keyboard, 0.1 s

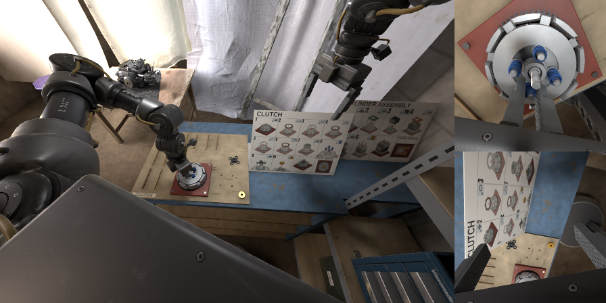R 280 269 392, 0 100 0, 36 0 -93, 110. L -184 581 330, 0 100 0, 66 0 -75, 14. Base. Head 24 52. Camera 671, 0 79 62, 100 0 0

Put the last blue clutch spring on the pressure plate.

L> f1 x14
